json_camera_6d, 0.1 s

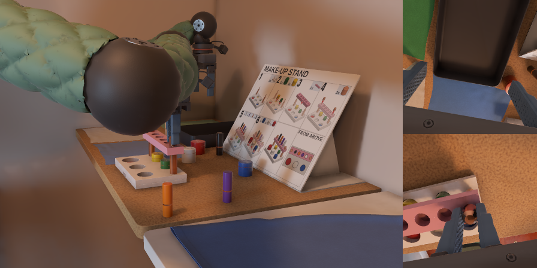R -67 10 1067, 0 98 22, 39 20 -90, 19. L 5 -144 1473, -1 98 22, 39 20 -90, 110. Base. Camera 354, 0 -98 -22
{"right": {"position": [-0.067, 0.010, 1.067], "rotation": [0.920, -0.088, 0.381, 0.391, 0.203, -0.898], "gripper": 0.019}, "left": {"position": [0.005, -0.144, 1.473], "rotation": [0.921, -0.080, 0.382, 0.390, 0.205, -0.898], "gripper": 0.110}, "base": [0.000, 0.000, 0.000]}

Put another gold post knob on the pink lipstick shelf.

{"right": {"position": [-0.066, 0.011, 1.068], "rotation": [0.920, -0.087, 0.381, 0.391, 0.203, -0.898], "gripper": 0.000}, "left": {"position": [0.005, -0.144, 1.473], "rotation": [0.921, -0.079, 0.382, 0.390, 0.203, -0.898], "gripper": 0.110}, "base": [0.000, 0.000, 0.000]}
